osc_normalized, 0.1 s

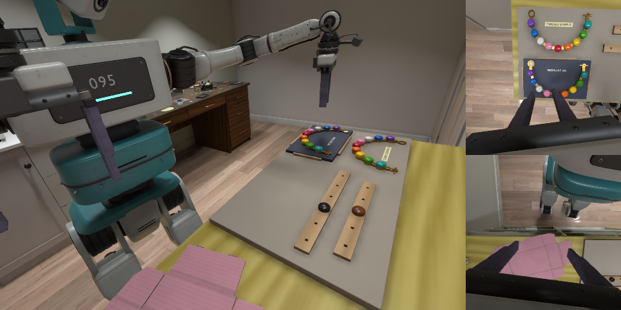R 305 -139 1054, 0 0 -100, 0 100 0, 128. L 299 671 980, 0 1 -100, 31 -95 -1, 45. Base. Camera 666 -126 1221, -67 58 -47, 69 71 -10

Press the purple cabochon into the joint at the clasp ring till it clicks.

[0.000, 0.000, 0.000, 0.000, 0.000, 0.000, -1.00, 0.002, 0.000, -0.002, 0.000, 0.000, 0.000, 0.30, 0.000, 0.000, 0.000]
